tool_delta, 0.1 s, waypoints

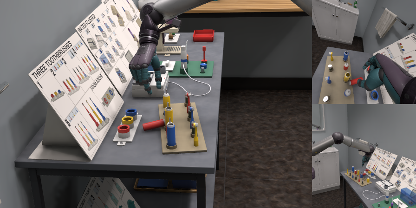R -35 574 1450, 22 97 -14, -53 0 -85, 22, tips 15 21 124, 15 72 125, 7 44 74, -10 41 66, -21 39 59. Base. Camera 718, -2 40 92, 100 5 0

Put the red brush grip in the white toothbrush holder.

R498498509505490477500t500500500i500500501m500500500r500500500l500500500 B500500500
